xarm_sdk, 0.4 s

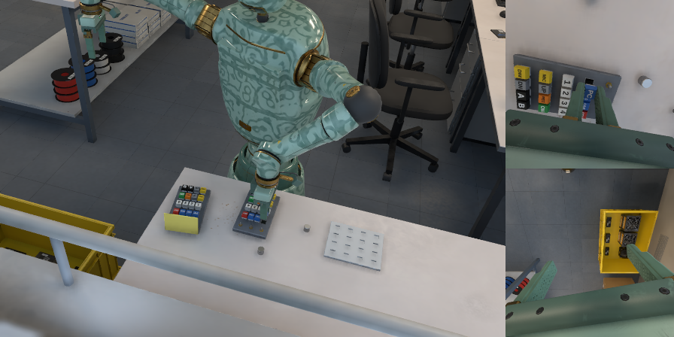R 443 -438 1054, 0 0 -100, 76 65 0, 110. L 407 323 798, 0 5 -100, 90 44 2, 17. Base. Camera 1208 927 1817, -59 -49 -65, -68 73 7
right.set_servo_cartesian([442.7, -438.1, 1054.2, 179.9, 0.0, 130.2])
right.set_gripper_position(850)
left.set_servo_cartesian([407.1, 322.7, 797.9, 178.7, -2.3, 116.4])
left.set_gripper_position(132)
base.move(0.0, 0.0, 0.0)

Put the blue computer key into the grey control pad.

right.set_servo_cartesian([442.5, -438.0, 1054.2, 179.9, 0.0, 130.2])
left.set_servo_cartesian([406.4, 322.4, 779.4, 178.0, -1.9, 116.5])
left.set_gripper_position(0)
base.move(-0.1, 0.1, 0.0)
